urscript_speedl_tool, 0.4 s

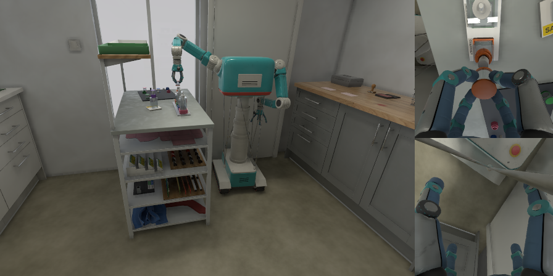R 521 776 2092, 0 100 -1, 8 1 100, 126, tips 0 -73 123, 72 0 123, 0 72 123, -72 0 123. L -214 332 1716, 0 100 0, -53 0 -85, 26, tips 0 18 122, 18 0 122, 0 -21 122, -21 0 122. Base. Camera 1356, 1 42 91, 100 -2 0

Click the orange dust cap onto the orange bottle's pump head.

speedl(in_tool([0.000, 0.000, 0.000, 0.00, 0.00, 0.00]), a=5) # right
rq_move(0) # right
set_thumb([0.000, 0.000, 0.000]) # right
set_index([0.000, 0.000, 0.000]) # right
set_middle([0.000, 0.000, 0.000]) # right
set_ring([0.000, 0.000, 0.000]) # right
speedl(in_tool([0.022, 0.020, 0.010, 0.05, -0.04, 0.00]), a=5) # left
rq_move(233) # left
set_thumb([0.000, 0.000, 0.000]) # left
set_index([0.000, 0.000, 0.000]) # left
set_middle([-0.002, 0.000, -0.003]) # left
set_ring([0.000, 0.000, -0.002]) # left
set_base([0.000, 0.000, 0.000])
